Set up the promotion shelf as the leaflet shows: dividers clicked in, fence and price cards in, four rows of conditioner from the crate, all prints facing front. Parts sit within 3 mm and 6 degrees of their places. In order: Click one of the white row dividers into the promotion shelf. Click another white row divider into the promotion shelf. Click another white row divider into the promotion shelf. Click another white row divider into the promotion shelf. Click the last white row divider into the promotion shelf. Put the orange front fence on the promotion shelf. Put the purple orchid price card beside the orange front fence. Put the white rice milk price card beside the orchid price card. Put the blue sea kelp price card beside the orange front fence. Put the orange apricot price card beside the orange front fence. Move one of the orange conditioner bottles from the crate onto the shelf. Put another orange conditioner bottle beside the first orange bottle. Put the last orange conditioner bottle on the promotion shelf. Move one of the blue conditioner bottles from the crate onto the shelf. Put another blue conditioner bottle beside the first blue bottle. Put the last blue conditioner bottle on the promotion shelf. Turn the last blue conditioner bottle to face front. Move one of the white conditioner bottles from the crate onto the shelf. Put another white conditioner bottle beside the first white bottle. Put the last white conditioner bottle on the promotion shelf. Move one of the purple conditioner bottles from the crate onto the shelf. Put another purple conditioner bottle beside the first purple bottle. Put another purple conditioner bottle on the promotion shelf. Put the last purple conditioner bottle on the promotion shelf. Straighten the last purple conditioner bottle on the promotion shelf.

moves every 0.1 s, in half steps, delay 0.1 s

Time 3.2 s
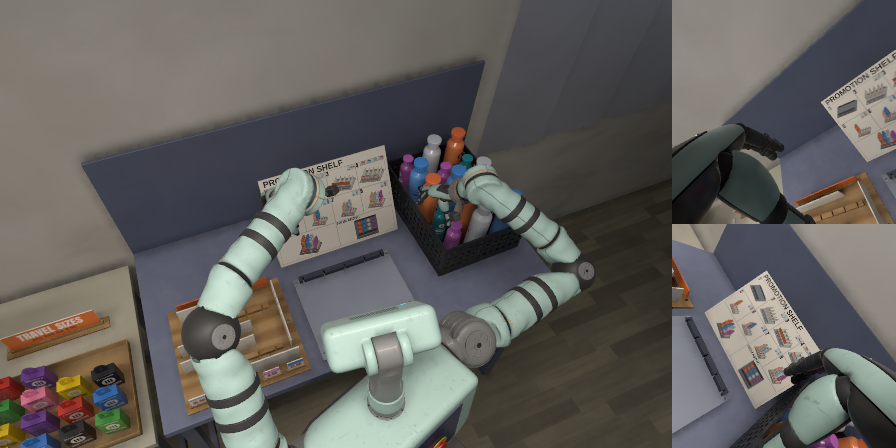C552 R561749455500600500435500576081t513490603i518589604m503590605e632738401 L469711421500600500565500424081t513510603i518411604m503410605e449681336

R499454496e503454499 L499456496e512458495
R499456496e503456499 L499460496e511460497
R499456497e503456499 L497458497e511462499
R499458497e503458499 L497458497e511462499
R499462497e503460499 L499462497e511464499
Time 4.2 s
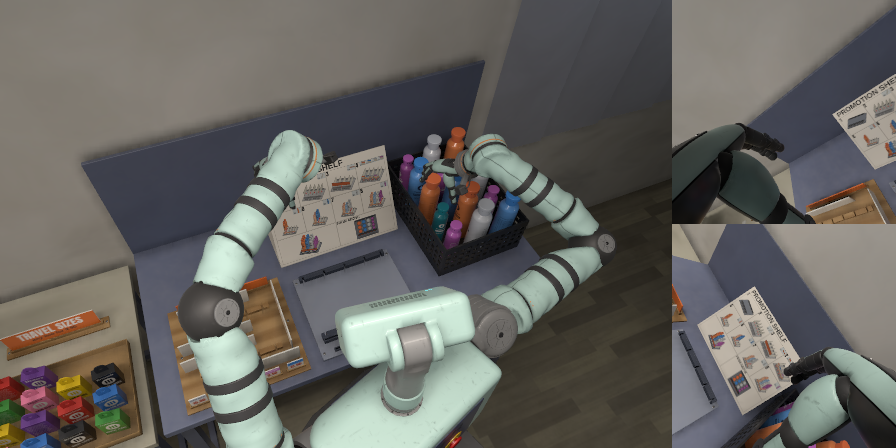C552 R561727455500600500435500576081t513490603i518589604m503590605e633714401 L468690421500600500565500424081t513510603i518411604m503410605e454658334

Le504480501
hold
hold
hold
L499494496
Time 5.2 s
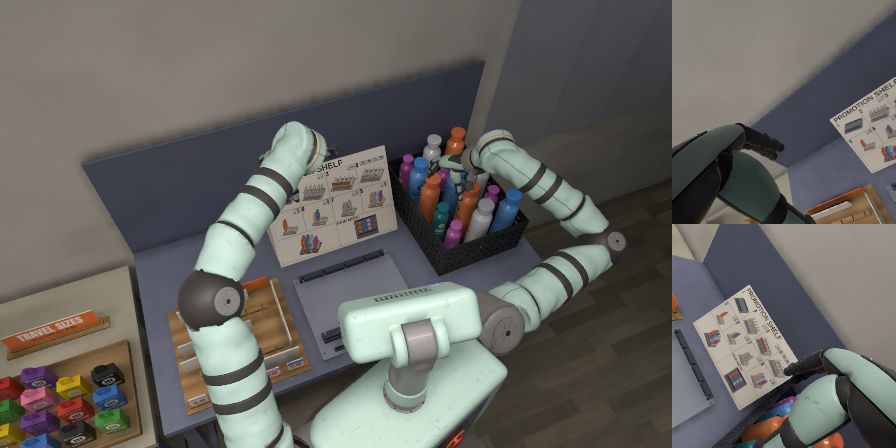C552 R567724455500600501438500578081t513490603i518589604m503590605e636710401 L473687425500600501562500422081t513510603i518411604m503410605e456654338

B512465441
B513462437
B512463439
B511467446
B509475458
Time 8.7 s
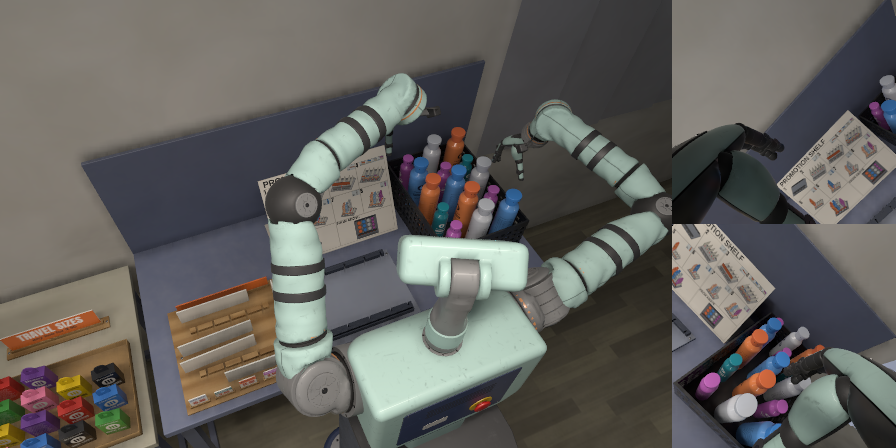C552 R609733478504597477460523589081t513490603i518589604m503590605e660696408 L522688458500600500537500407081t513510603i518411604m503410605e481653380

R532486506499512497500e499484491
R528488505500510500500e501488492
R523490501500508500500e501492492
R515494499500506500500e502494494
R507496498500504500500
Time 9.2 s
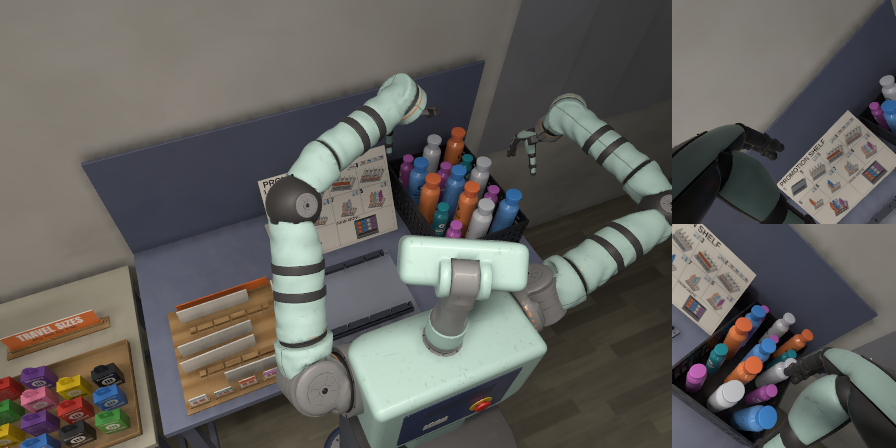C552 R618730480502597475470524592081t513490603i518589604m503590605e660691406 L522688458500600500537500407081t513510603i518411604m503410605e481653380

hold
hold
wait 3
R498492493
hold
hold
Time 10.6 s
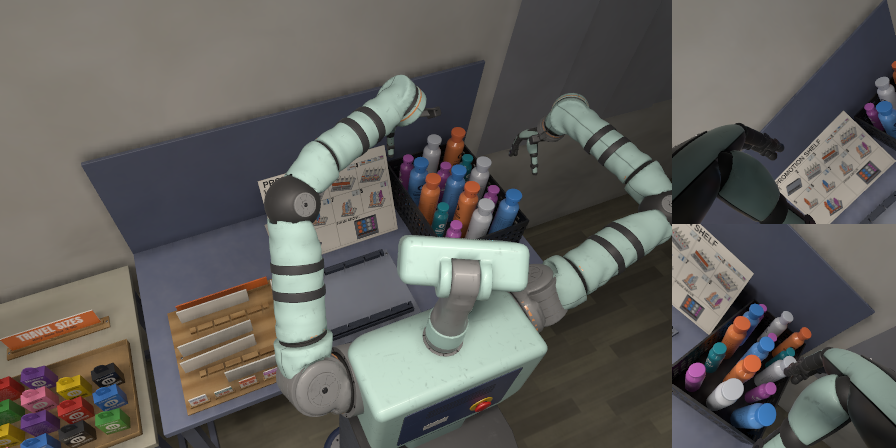C552 R619729480502597475471524593081t513490603i518589604m503590605e660691405 L524690458504600499537497407081t513510603i518411604m503410605e480654381

L545550483481502456500e476528522
L556552476475500446500e465540529
L565548467471496434500e458550533
L572538458461490424500e454560533
L574518453452486415500e449572534
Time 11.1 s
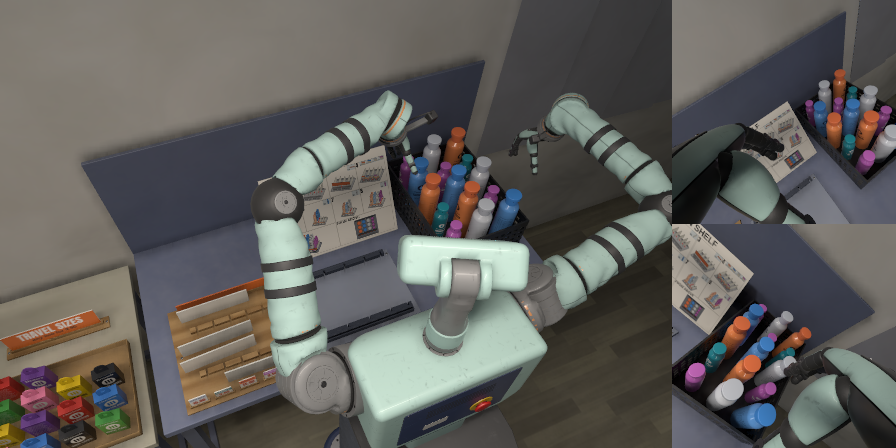C552 R619730480502597475471524593081t513490603i518589604m503590605e660691405 L540703452547586480528464411081t513510603i518411604m503410605e472664387

L568494451442480406500e441582532
L553470454429472401500e437592526
L529442463416466397500e435602519
L499424479404464395500e432616509
L461418502389464395500e433626499
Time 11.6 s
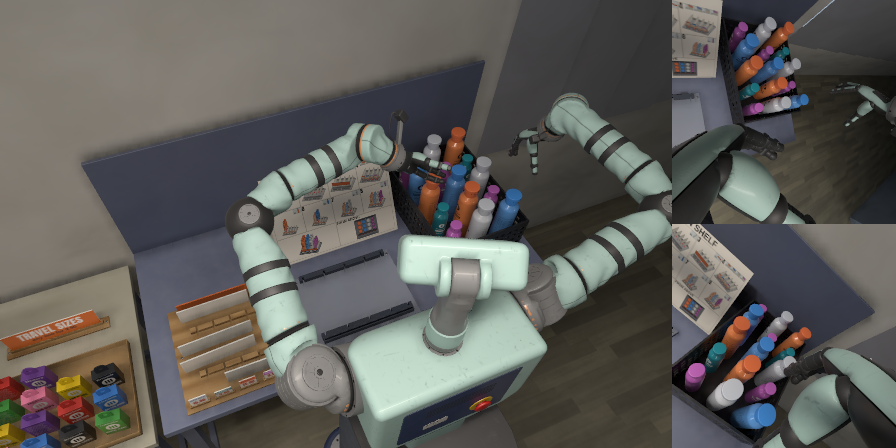C552 R619729480502597475471524593081t513490603i518589604m503590605e660691405 L558697441596499472486412454081t513510603i518411604m503410605e456685394

L421424523377468393500e435630485
L384444540368472394500e440640472
L356476550362478394500e445642457
L337520548356486393500
L329562535355492394500
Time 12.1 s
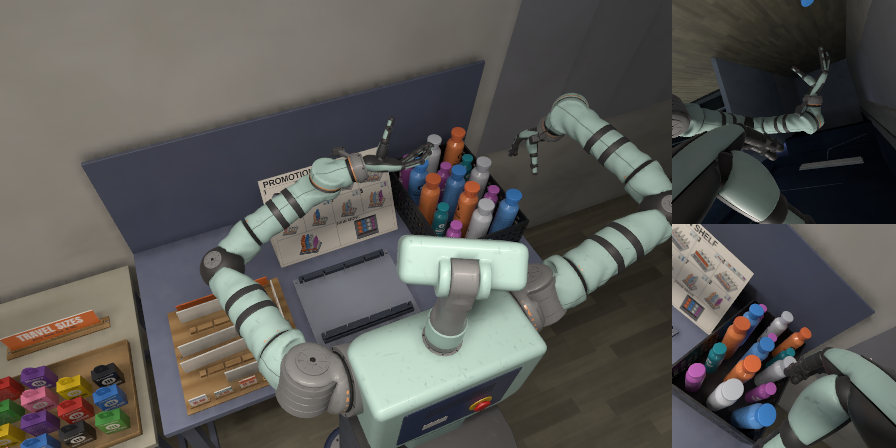C552 R619730480502597475471524593081t513490603i518589604m503590605e660691405 L533679452548432555412462529081t513510603i518411604m503410605e438719388

L331598517359496396500
L330630498371492399500e469620387
L323650481387484413500e476608372
L311662466406472434500e480586359
L298670449420462455500e485562350
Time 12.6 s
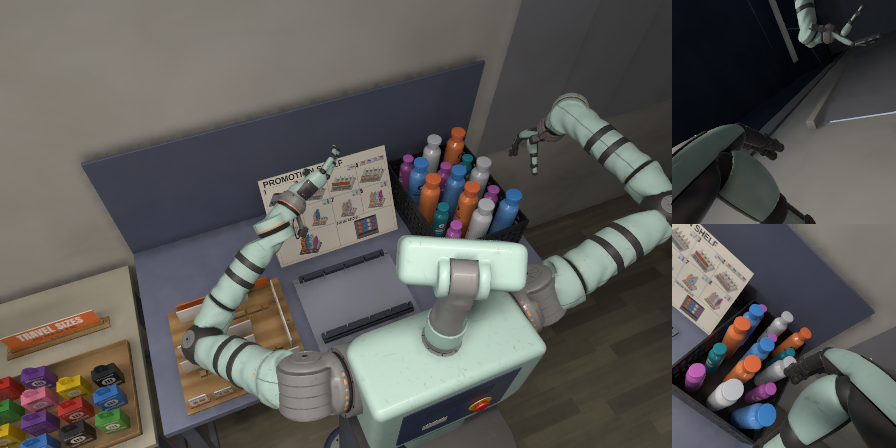C552 R619729480502597475471524593081t513490603i518589604m503590605e660691405 L484711457511520597432573492081t513510603i518411604m503410605e426751359

L291670424431458472500e491538346
L296662396438460482500e497518346
L317644371443464488500e503498354
L342622352446468491500e506478363
L368598342448474492500e509462375
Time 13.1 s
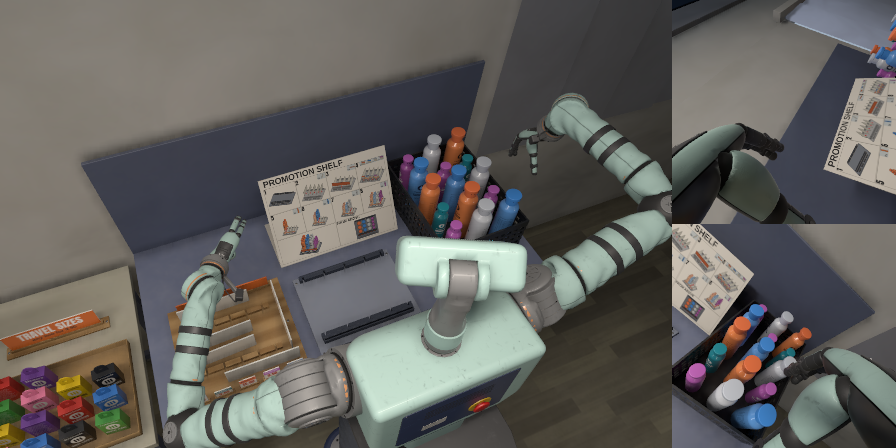C552 R619729480502597475471524593081t513490603i518589604m503590605e660691405 L429758432494574567468562428081t513510603i518411604m503410605e424759317

L394572342452480493500e510450390
L415548346458484493500e510440403
L433528356462490494500
L449512370466494495500
L463500387470496495500e508428444
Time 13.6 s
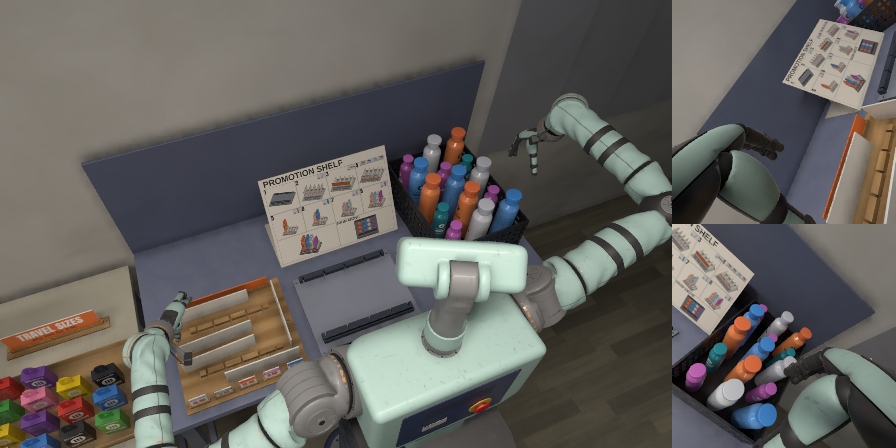C552 R619729480502597475471524593081t513490603i518589604m503590605e660691405 L402777389492595530486528405081t513510603i518411604m503410605e427746287

L473492403475498494500e506430456
L480486418478500495500e507440466
L488482433481502494500e503444478
L492480447485504495500e500446485
L495482458487504496500e502456488
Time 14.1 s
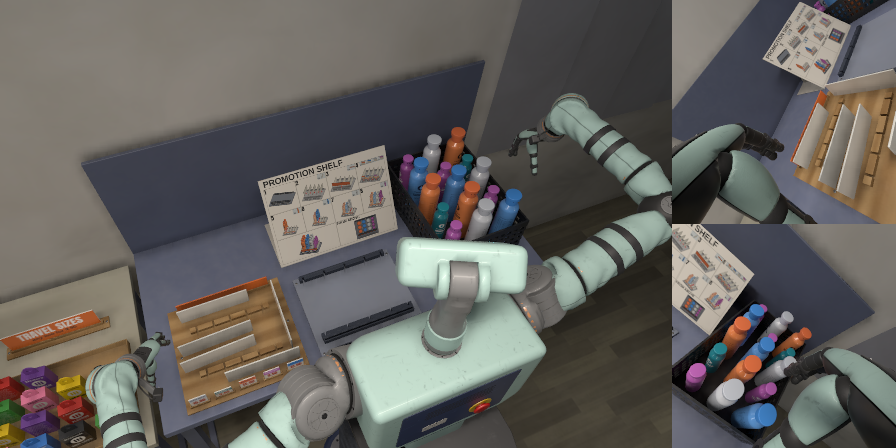C552 R619729480502597475471524593081t513490603i518589604m503590605e660691405 L395775363497600508488508401081t513510603i518411604m503410605e430729275

L498484468490502497500e503468490
L499486479492502498500e502478494
L500488487e497484501
L500494494e501490498
L501498496498500499500
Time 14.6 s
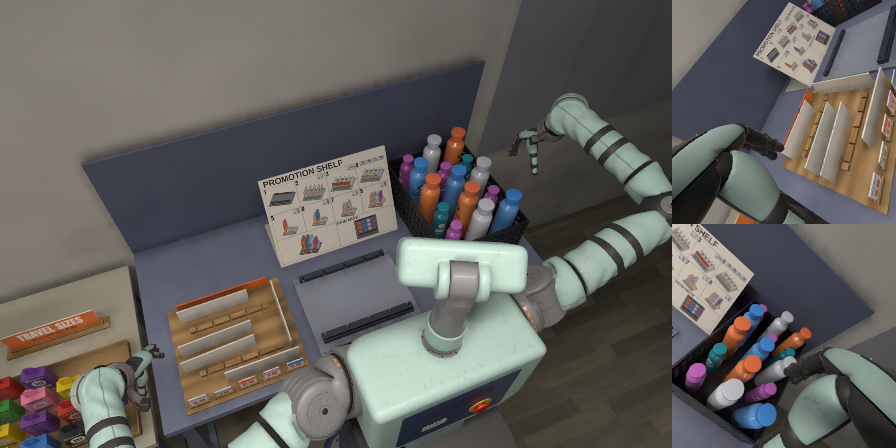C552 R619729480502597475471524593081t513490603i518589604m503590605e660691405 L394772354500600501486501401081t513510603i518411604m503410605e430721273

L501498498
hold
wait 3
L502496501
L502494501
L501496498
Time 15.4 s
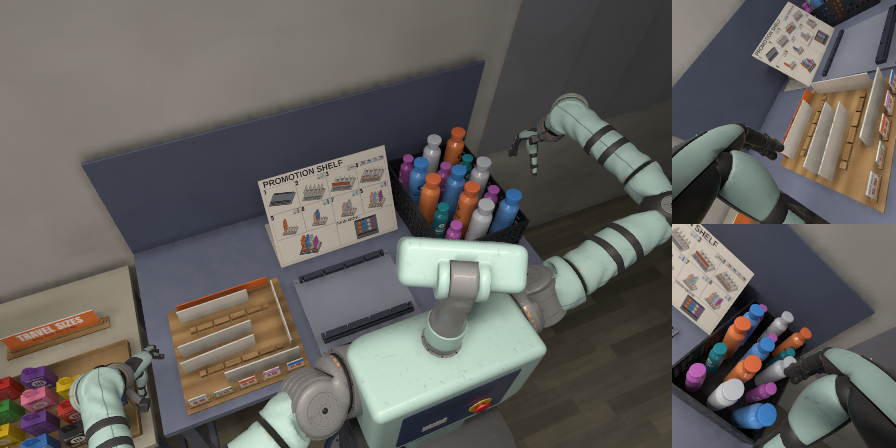C552 R619729480502597475471524593081t513490603i518589604m503590605e660691405 L394772354500600500486500401081t513510603i518411604m503410605e430720273

hold
hold
hold
hold
Li501500500
Li502500500m501500500
Lm502500500
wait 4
L510502509500504500500t500499500i500504501m500502500
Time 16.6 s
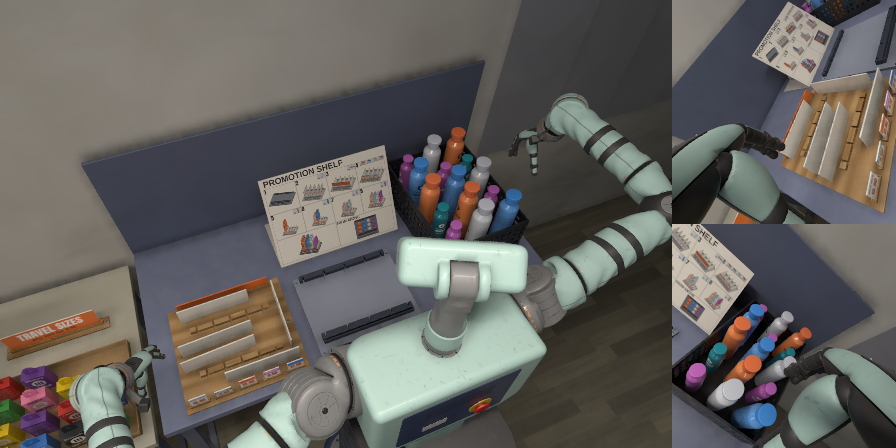C552 R619729480502597475471524593081t513490603i518589604m503590605e660691405 L394772354500600500486500401081t513510603i520411604m505410605e430720273

L520508521502510501500t500493501i500510501m500507500
L536516539502518501500t500489501i500514501m500512500
L551524556503526499500t500485501i500512500m500512500
L565530572503532499500t500487500i500511500m500512500
L575536581503534499500t500488500i500511500m500512500
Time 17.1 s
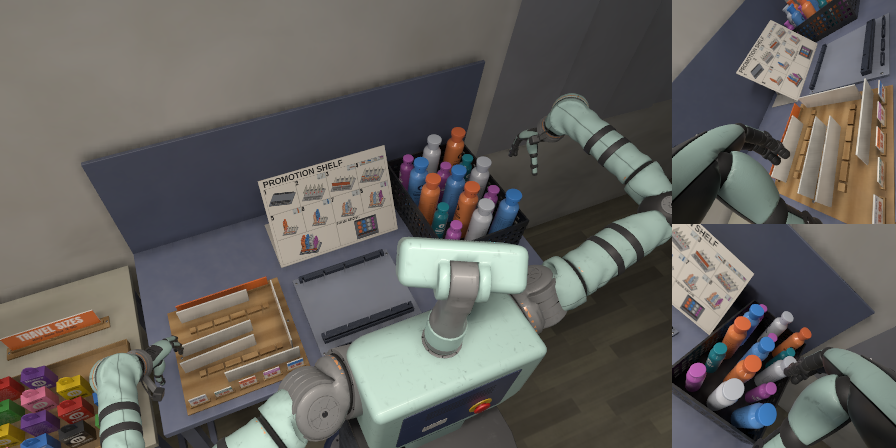C552 R619729479502597475471524593081t513490603i518589604m503590605e660691405 L404777365500600501470501405062t513498605i520426605m505422605e427722278

L576538583503536499500t500488500i500512500m500512500
L576536583504538499500t500487500i500512500m500512500
L577536582505538497500t500489500i500512500m500512500
L579536582503536497500t500490500m500512500
L578536584503536497500t500491500i500506500m500505500
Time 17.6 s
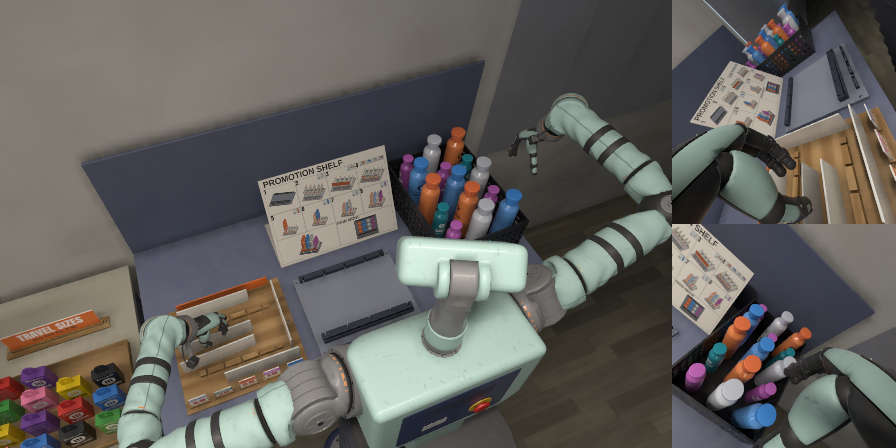C552 R619729480502597475471524593081t513490603i518589604m503590605e660691405 L425788388502600502439503421027t513481605i520443606m505440605e417729297

R501496498 L578536584505538497500t500497500i500504500m500505500
L578536584505538497500t500496500m500503500
L578536584503536499500t501493498i500505499m500506499
L575538579503536499500t500498500i500501500m500502500
L569540573503532499500
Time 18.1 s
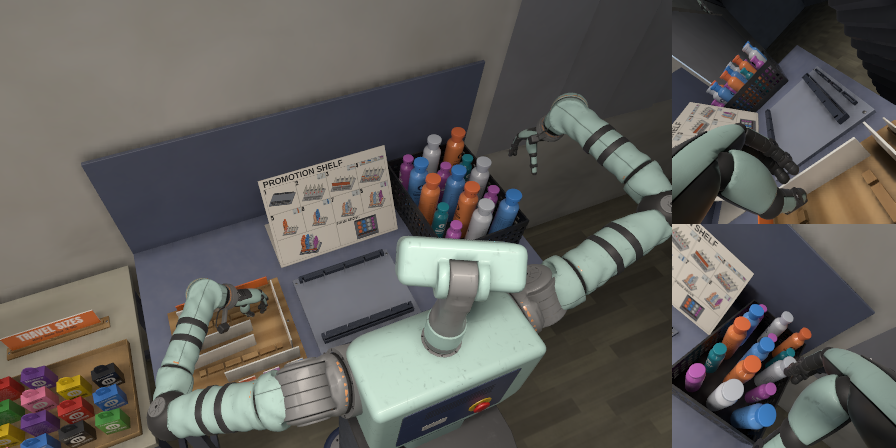C552 R618729480502597475471524593081t513490603i518589604m503590605e660691405 L446800412505600502415506448011t513472604i520449605m505448605e418749326

L554546555503526499500i500498500
L538548538503518499500
L521536519502510501500
L507520504
L501508498
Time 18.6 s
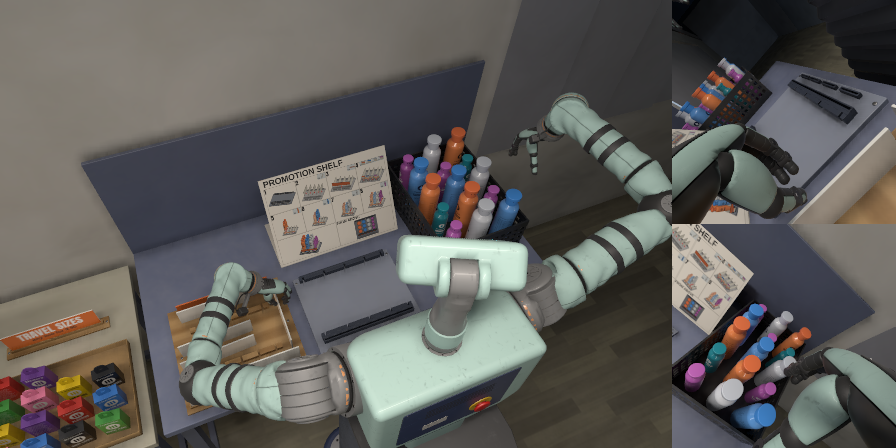C552 R619729480502597475471524593081t513490603i518589604m503590605e660691405 L457812424507600502407507465013t513474605i520448605m505448605e426759345

hold
hold
hold
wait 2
L497496497
hold
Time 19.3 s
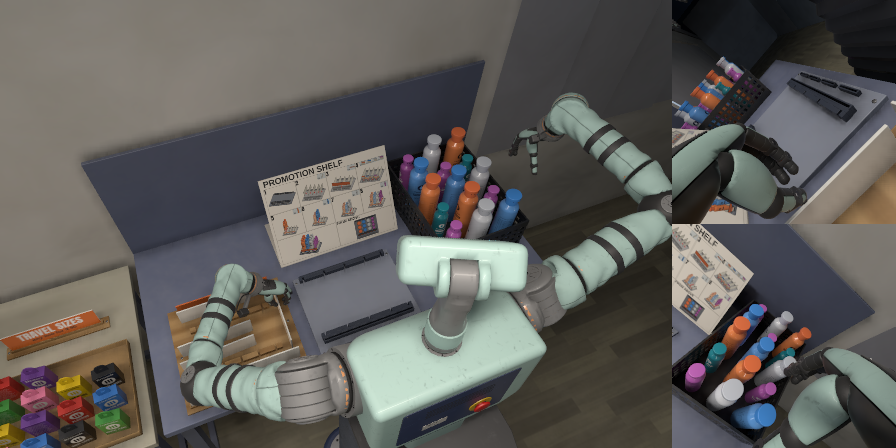C552 R619729480502597475471524593081t513490603i518589604m503590605e660691405 L457812424507600502407507465013t513474605i520448605m505448605e427760346

hold
hold
L499506497
L499516497
L498524499
L496532499
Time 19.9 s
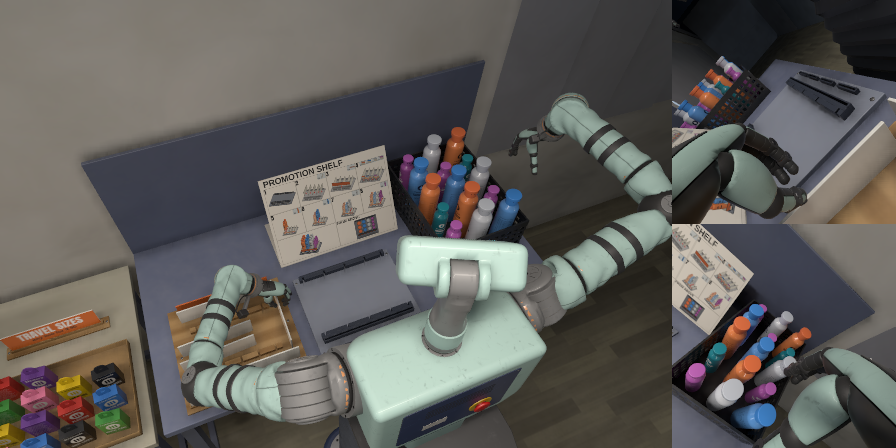C552 R619729480502597475471524593081t513490603i518589604m503590605e660691405 L457814424507600502407507465013t513474605i520448605m505448605e427761346

L498532499
L498528499
L501522498
L501514498502500501500
hold
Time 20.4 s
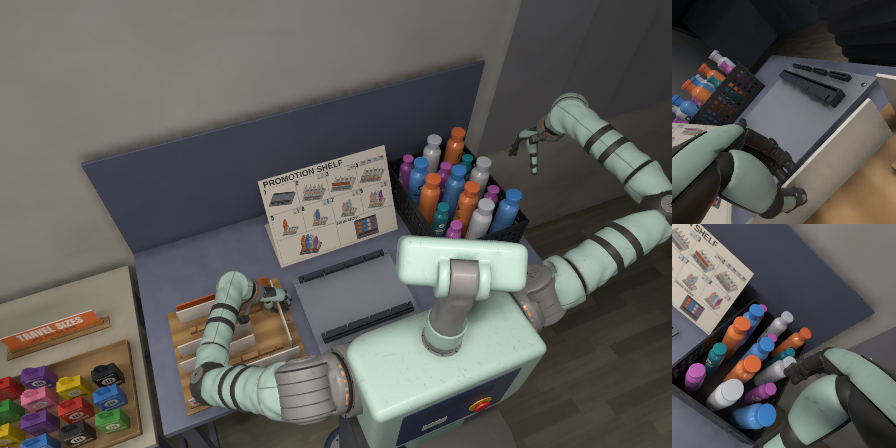C552 R619729480502597475471524593081t513490603i518589604m503590605e660691405 L457822424507600502407507465013t513474605i520448605m505448605e431765347

hold
hold
Lt500494500i500504500m500505500
hold
Lt500494500i500505500m500505500
Lt500494500i500505500m500506500
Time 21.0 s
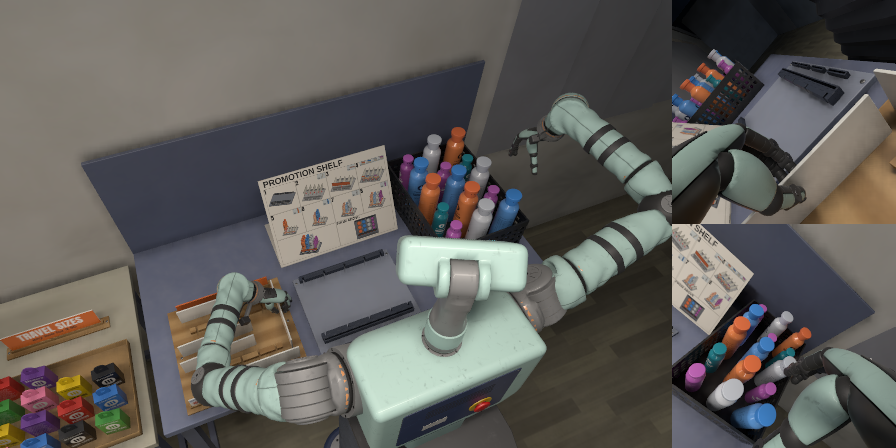C552 R619729480502597475471524593081t513490603i518589604m503590605e660691405 L457824424507600503407507465007t513470605i520450605m505451606e431765347

Lt500494500i500505500m500505500
Lt500499500i500505500m500501500
Lt500495498i500501499m500502498
Lt501490496i499503498m500504497
Lt501488495m500505497
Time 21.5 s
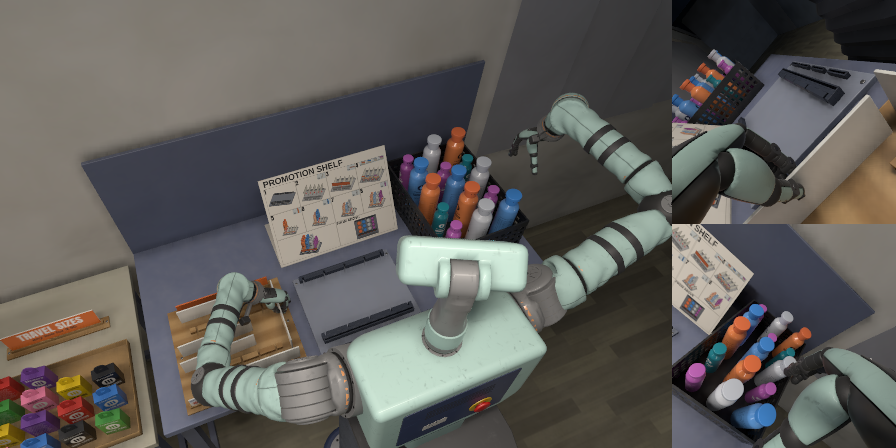C552 R619729480502597475471524593081t513490603i518589604m503590605e660691405 L457824424507600503407507465001t513468606i520455606m505454606e431765347

hold
L499492497t501490497i499504499
L499484497t500491497m499505498
L499468497i499505498
L501448498
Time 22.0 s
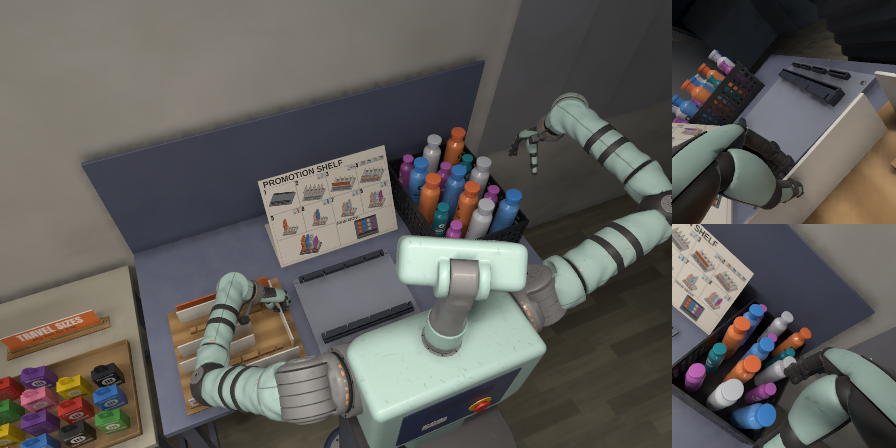C552 R619729480502597475471524593081t513490603i518589604m503590605e660691405 L457822424507600503407507465000t513466605i520454606m506454605e431764346

L501434498
L499428497
L504436499
L515450505
L534468511
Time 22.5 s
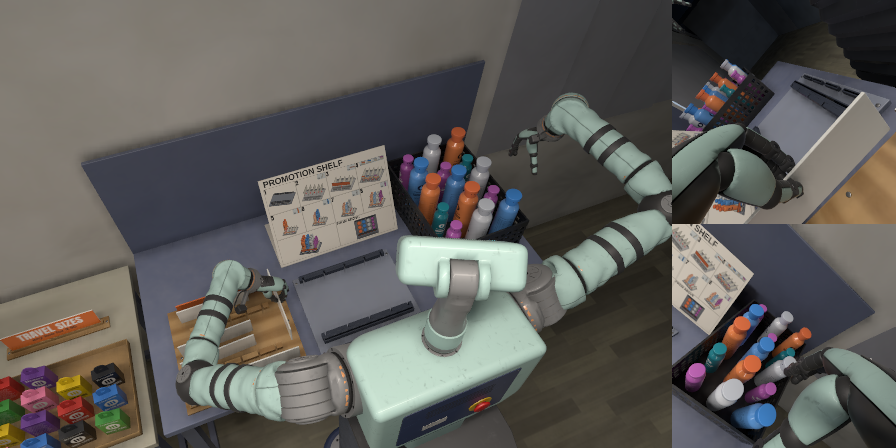C552 R619729480502597475471524593081t513490603i518589604m503590605e660691405 L457806424506600503407507464000t513467605i520454605m506454606e425757345

L555486520499500497500
L575494528
L590496533498500499500
L598496536
L600496536e547520557
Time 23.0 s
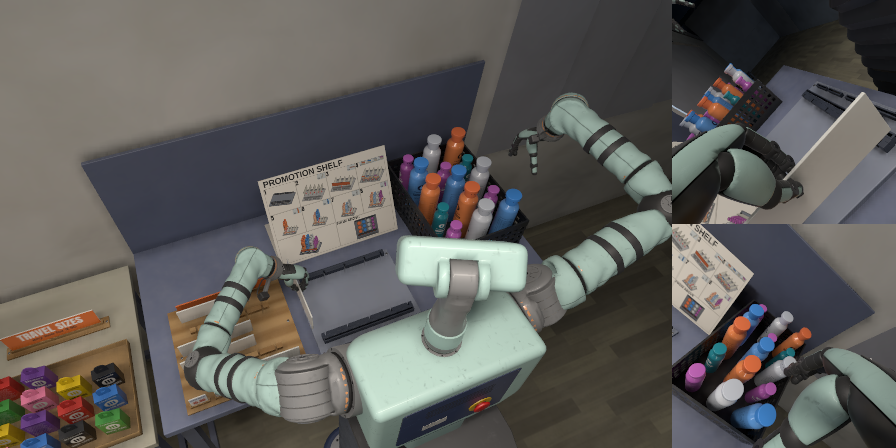C552 R619729480502597475471524593081t513490603i518589604m503590605e660691405 L471802430507600502407507464000t513467605i520454605m506454606e429758355

L600496536499500497500
L600496536
L598496536
L598496534500500500500
L598496536
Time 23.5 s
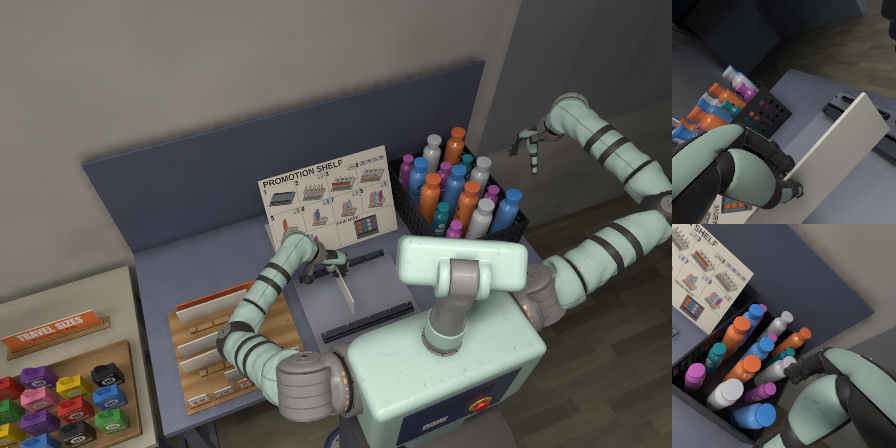C552 R619729480502597475471524593081t513490603i518589604m503590605e660691405 L502802442508600500407507465000t513467605i520454605m506454606e443762371

L598496536501500498500
L598496536499500497500
L596496535
L586500532500500500500
L572506525
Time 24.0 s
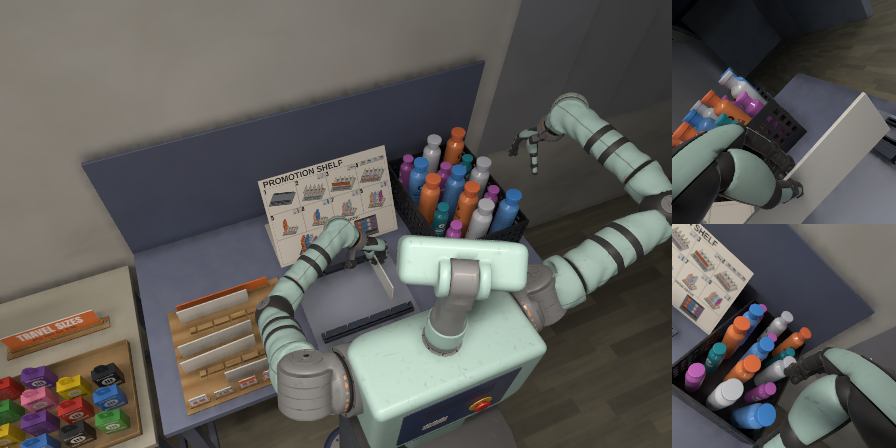C552 R619729480502597475471524593081t513490603i518589604m503590605e660691405 L527802452509600498407507465000t513467605i520454605m506454606e464759386

L549516518499500497500
L525528508497498497500
L508532502497498497500
L500530500497500497500e523496505
L499522497e514490509
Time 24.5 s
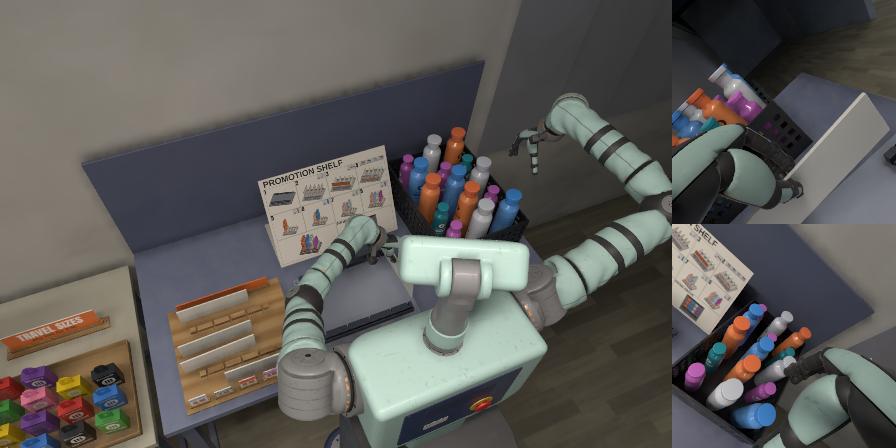C552 R619729480502597475471524593081t513490603i518589604m503590605e660691405 L542808457510599494407507464000t513467605i520454605m506454606e479758391

L499510497498500499500e508490507
L499504497e504494506
Le503498503
Lt502490497
hold
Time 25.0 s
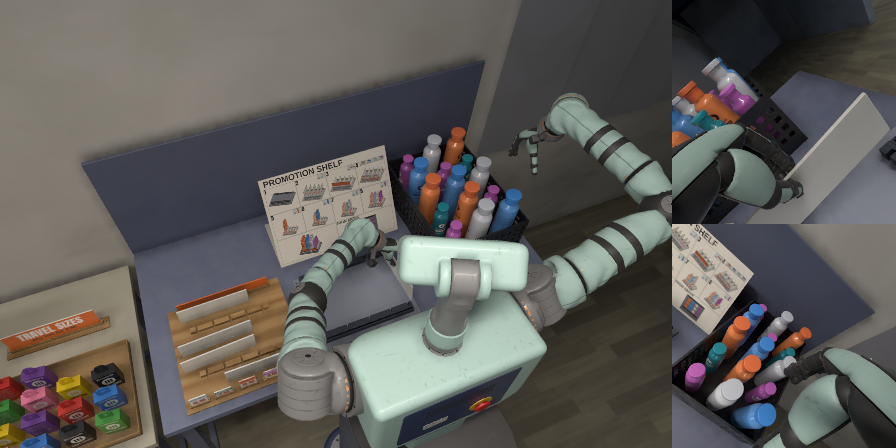C552 R619729480502597475471524593081t513490603i518589604m503590605e660691405 L542813458511599492407507464000t513467605i520454605m506454606e481756392

hold
hold
L499502497501504503500
L498508499503508503500
L498510499e517488507
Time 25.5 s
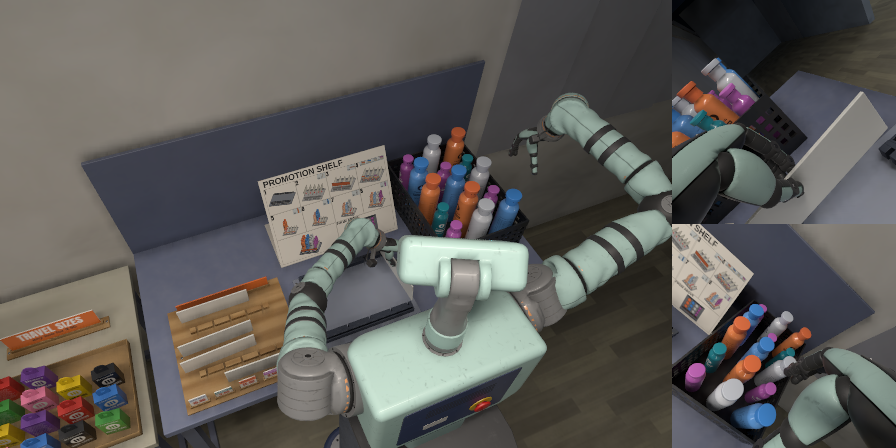C552 R619729480502597475471524593081t513490603i518589604m503590605e660691405 L542813458510599492406507466000t513467605i520454605m506455606e482756392

L499508497e510488507
L497504497e505494504
Le501496504
L495496496
L494496494
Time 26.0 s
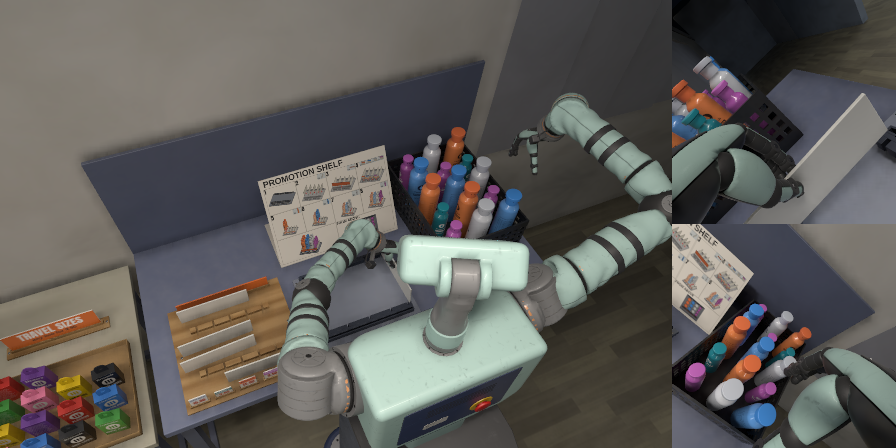C552 R619729480502597475471524593081t513490603i518589604m503590605e660691405 L542816458509599493406507468000t513467605i520454605m506455606e483754394

L494498494e495494503
L494500494e498492506
L497504497e509494505
L500506500498502499500e520492504
hold
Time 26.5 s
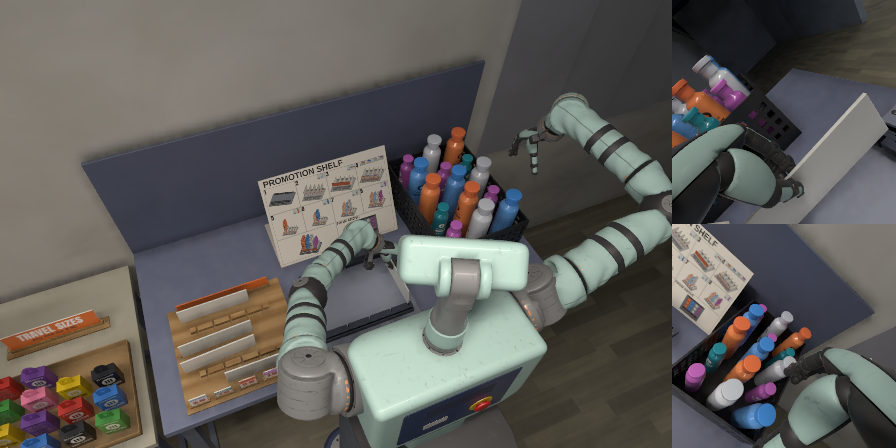C552 R619729480502597475471524593081t513490603i518589604m503590605e660690405 L541817458509599493406507468000t513467605i520454605m506454606e482753394

hold
hold
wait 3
L499496496
Lt500490497
L497496495
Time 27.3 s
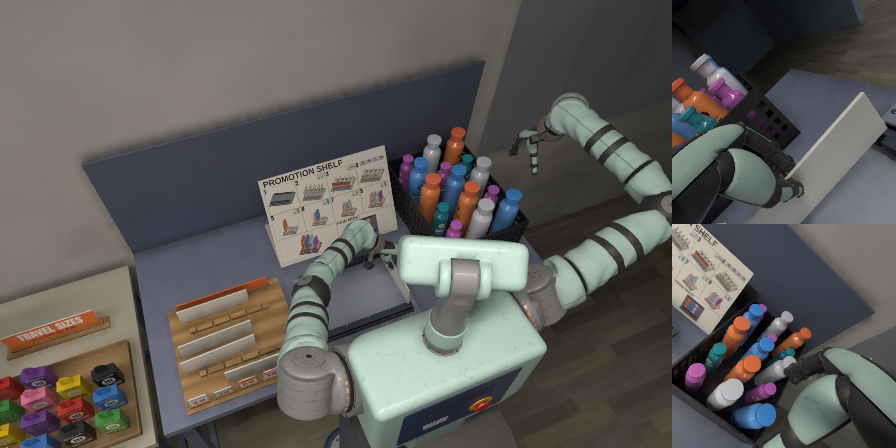C552 R619729480502597475471524593081t513490603i518589604m503590605e660691405 L541818458509599492405507469000t513467605i520454605m506455606e483753395

hold
hold
L499502497501500503500
L498508499501500504500
L498508499503500503500
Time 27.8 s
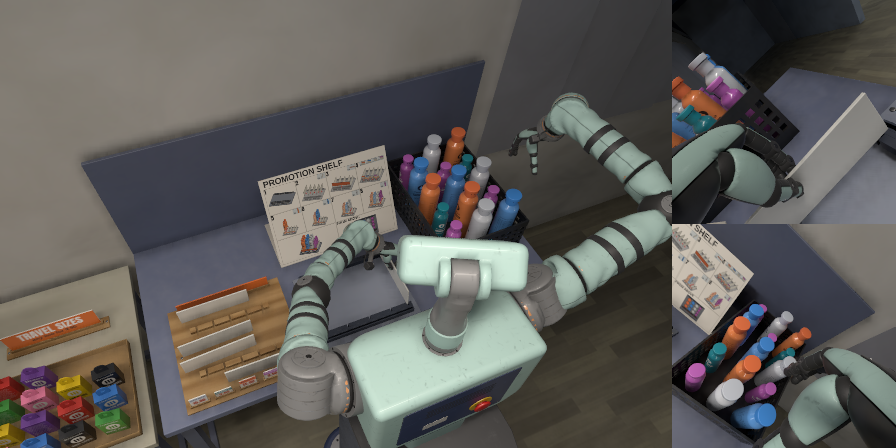C552 R619729480502597475471524593081t513490603i518589604m503590605e660691405 L541818458509599492405506469000t513466605i520454605m506454606e483753394

L501506498506500502500e501496503
L501504496506498502500e494494504
L503500497506496502500e495496503
L505500497504496501500e501496503
L507500498504496501500e508494502
